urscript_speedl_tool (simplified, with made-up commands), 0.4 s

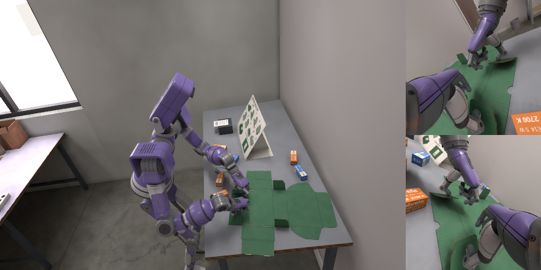R 0 1191 916, 7 100 5, 85 -8 53, 30, tips 18 15 107, 16 77 107, 6 43 74, -10 40 66. L 22 1192 1038, 5 100 -7, -61 8 79, 30, tips 17 -15 107, 16 -78 108, 6 -44 74, -10 -40 66. Base. Camera 1226, -10 58 81, 98 17 0

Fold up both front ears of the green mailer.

right: speedl(in_tool([0.006, 0.000, 0.064, 0.00, 0.00, 0.00]), a=5)
right: rq_move(173)
right: set_thumb([-0.004, -0.002, 0.002])
right: set_index([0.000, 0.000, 0.000])
right: set_middle([0.000, 0.000, 0.000])
right: set_ring([0.000, 0.000, 0.000])
left: speedl(in_tool([0.007, 0.002, 0.064, 0.00, 0.00, 0.00]), a=5)
left: rq_move(172)
left: set_thumb([0.000, 0.000, 0.000])
left: set_index([0.000, 0.000, 0.000])
left: set_middle([0.000, 0.000, 0.000])
left: set_ring([0.000, 0.000, 0.000])
set_base([0.000, 0.000, 0.000])
